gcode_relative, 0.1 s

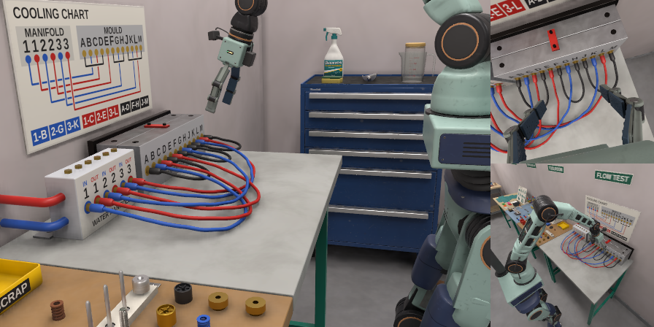R 625 -144 195, 35 -1 -93, -1 -100 1, 121. Base. Camera 185 1081 398, 28 -92 -28, -96 -28 -3

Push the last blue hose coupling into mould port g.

G91 G1 X0.0 Y-0.2 Z0.5 A0.0 B0.0 C0.0 S138.0
